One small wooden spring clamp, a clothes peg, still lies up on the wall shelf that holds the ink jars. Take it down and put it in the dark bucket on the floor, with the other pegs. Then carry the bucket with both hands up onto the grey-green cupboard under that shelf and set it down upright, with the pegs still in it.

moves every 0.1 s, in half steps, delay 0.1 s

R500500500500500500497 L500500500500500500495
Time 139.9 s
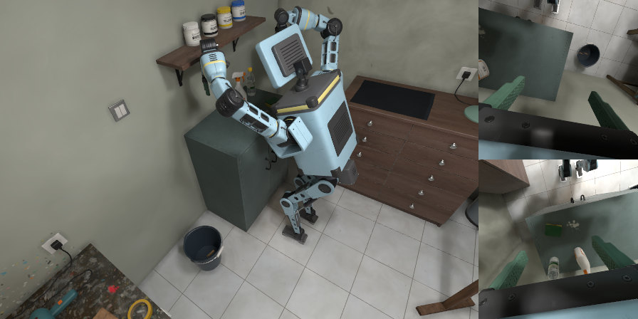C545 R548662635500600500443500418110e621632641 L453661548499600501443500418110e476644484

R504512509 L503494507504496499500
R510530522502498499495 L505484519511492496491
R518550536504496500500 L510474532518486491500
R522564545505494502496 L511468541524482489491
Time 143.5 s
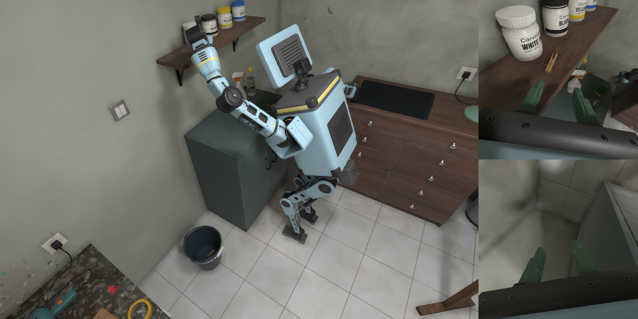C545 R597780699476589538488536408045e672735637 L444616582501550586598518489049e475645492

R533510436514478508500 L485488499503478475500
R529508446511482506500 L487490501501482480500
R519506465507488506500 L489494500501488487500
R508504486 L496498500
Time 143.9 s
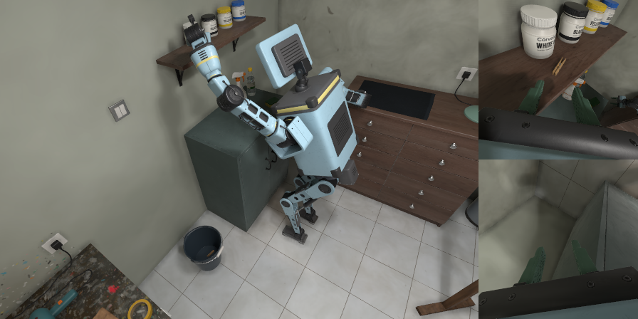C545 R604782686466584542499545410045e681738614 L441614582496549587600501504049e476643493

hold
hold
L500502506
L496510536
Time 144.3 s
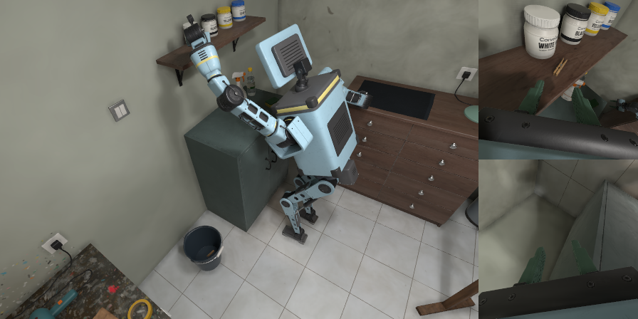C545 R605782686464583542500545411045e683738611 L441614582496548587600500505049e476643493

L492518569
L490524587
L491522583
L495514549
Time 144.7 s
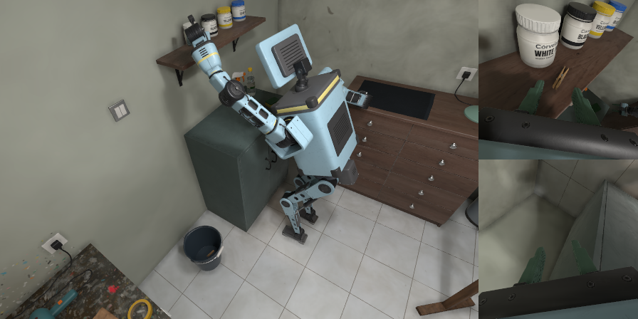C545 R605782686464583542500545411045e682738611 L439618596496549587600500504049e478644504

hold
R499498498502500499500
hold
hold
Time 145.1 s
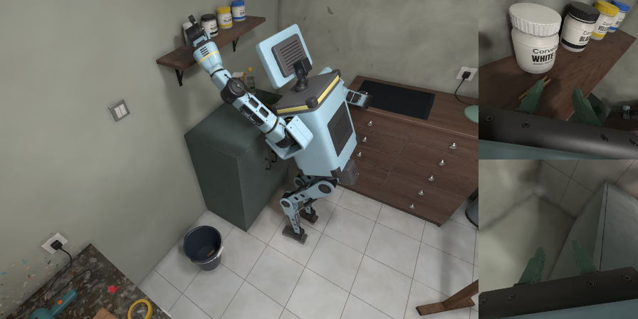C545 R605782686465583543500546411045e682738611 L439619600496548587600500505049e479644510

L497500503500492500504
R502500499 L494500500500482500510
L491500499500474500500e498486462
R500500500 L491500499500470500507e504482464
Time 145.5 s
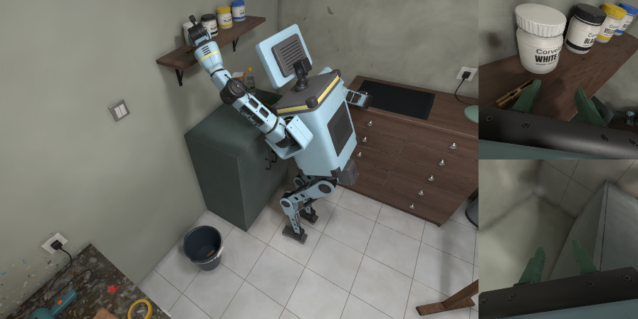C545 R605782686465583543500546411045e683738611 L438619600488548587599500513059e479644508

L489500500500468500500
L487504501500468500506
L489500500500468500500e508490493
L490500497500466500506e507494502
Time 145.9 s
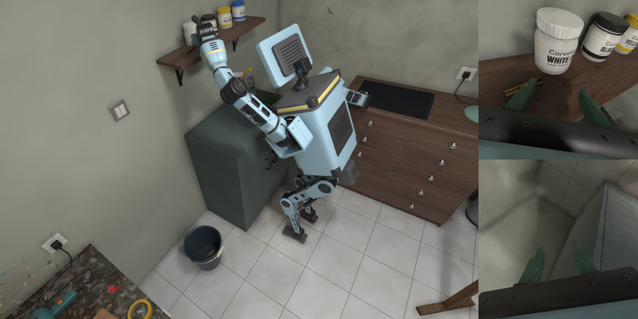C545 R605782686465583543500546411045e682738611 L435619600468548582593500537072e480640502

L491502499498466501500e509494507
L489502500498468501506e511492511
L491498499500468500500e512492515
L491502499500468500506e512496519
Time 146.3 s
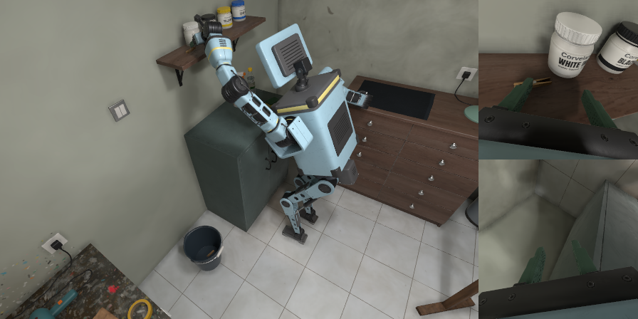C545 R605782686465583543500546411045e682738611 L433619600449548571581500558084e482639503

L491502499500468500500e511496524
L493500498498468501504e514496527
L493500498498472501500e511500528
L496502500500478500500
